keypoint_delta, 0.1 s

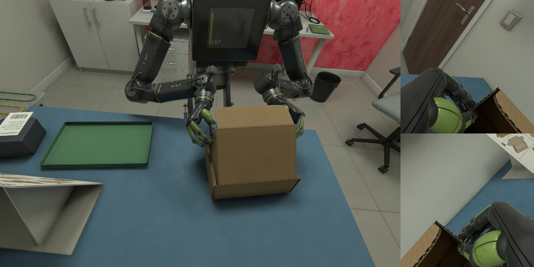R 52 432 380, 53 26 -81, -84 0 -54, 0, tips 15 40 123, 22 55 127, 5 55 125, -12 54 120, -27 51 109. L 282 431 408, -35 27 -90, -93 1 36, 1, tips 15 -38 123, 21 -55 126, 5 -54 125, -12 -49 119, -28 -51 109. Base. Camera 1367, 3 73 68, 100 -4 0

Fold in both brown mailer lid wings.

R501503497505504506505504505t503536480i496471485m500494497r500499500l500500500 L502496503490502505503502499t500505500i500495500m500494500r500493500l500494500 B500500500
